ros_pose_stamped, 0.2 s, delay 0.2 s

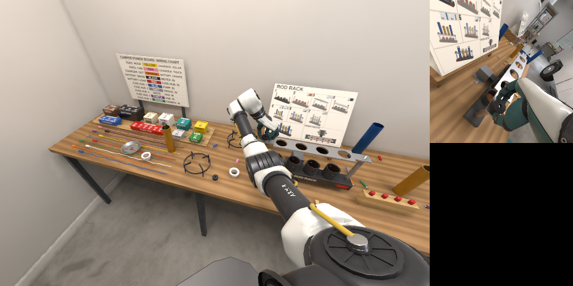R 490 -546 253, 0 1 -100, -58 -82 0, 27, tips 15 26 124, 24 68 125, 7 67 125, -10 42 56, -22 41 51. Base. Head -28 42. Camera 67 -44 763, 66 -35 -67, -47 -88 0
pose: {position: {x: 0.4903, y: -0.5458, z: 0.2531}, orientation: {x: -0.953, y: 0.303, z: 0.001, w: 0.003}}
gripper: {position: 0.0270}
thumb: {thumb_x: 0.0150, thumb_y: 0.0255, thumb_z: 0.1242}
index: {index_x: 0.0241, index_y: 0.0676, index_z: 0.1252}
middle: {middle_x: 0.0065, middle_y: 0.0675, middle_z: 0.1251}
ring: {ring_x: -0.0104, ring_y: 0.0422, ring_z: 0.0560}
little: {little_x: -0.0218, little_y: 0.0414, little_z: 0.0510}
base: {forward: 0.0000, left: 0.0000, turn_left: 0.000}
head: {pan: -0.487, tilt: 0.733}

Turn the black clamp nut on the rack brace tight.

pose: {position: {x: 0.4900, y: -0.5466, z: 0.2535}, orientation: {x: -1.000, y: 0.020, z: -0.002, w: 0.002}}
gripper: {position: 0.0356}
thumb: {thumb_x: 0.0144, thumb_y: 0.0208, thumb_z: 0.1246}
index: {index_x: 0.0241, index_y: 0.0718, index_z: 0.1253}
middle: {middle_x: 0.0064, middle_y: 0.0715, middle_z: 0.1252}
ring: {ring_x: -0.0106, ring_y: 0.0425, ring_z: 0.0557}
little: {little_x: -0.0214, little_y: 0.0414, little_z: 0.0509}
base: {forward: 0.0001, left: 0.0000, turn_left: 0.000}
